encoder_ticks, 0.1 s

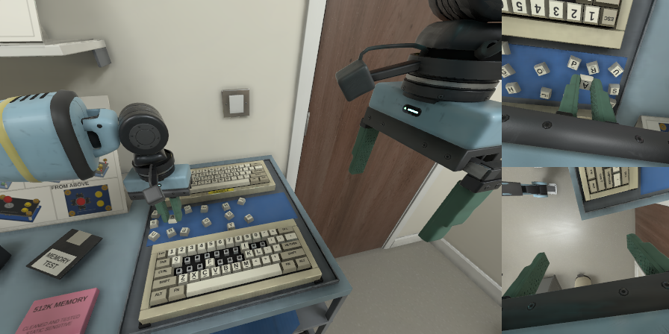R joints 153 42 -93 112 -55 100 -31, 389 -175 231, -1 0 -100, 97 22 -1, 110. L joints 134 38 -104 101 103 -85 68, 504 176 58, 0 0 -100, -11 99 0, 17. Torso joints 412. Camera 199 0 401, 82 0 -57, 0 -100 0
3793,2528,994,3323,1418,3186,1701,110,3571,2476,868,3202,3224,1084,2822,17,412

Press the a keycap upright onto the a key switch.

3794,2528,994,3323,1418,3187,1701,110,3610,2484,865,3308,3248,1095,2942,9,411
